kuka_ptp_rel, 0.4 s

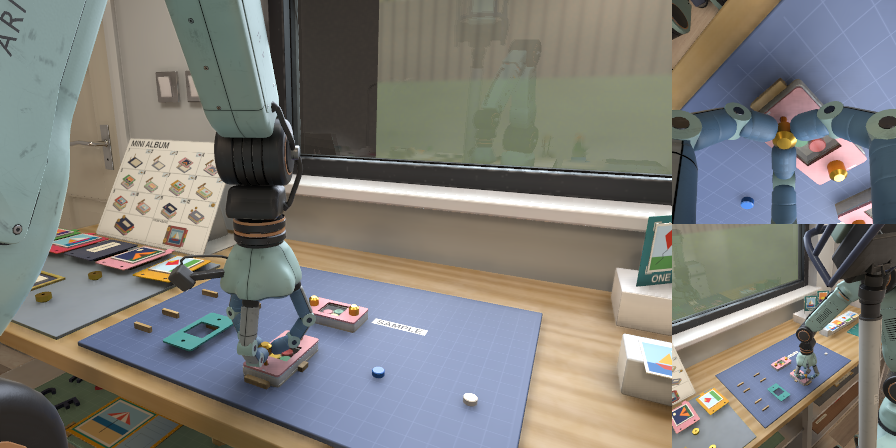R joints -32 7 126 -10 37 5, 294 193 39, 0 0 -100, 82 57 0, 12, tips 0 -14 132, 13 7 132, -12 7 132. Torso joints 152. Base. Camera 6 -218 338, 69 68 -26, 70 -71 0

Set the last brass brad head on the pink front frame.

PTP_REL {A1 0.08, A2 0.22, A3 0.13, A4 -0.16, A5 -0.23, A6 0.08}
GRIP(0.0)
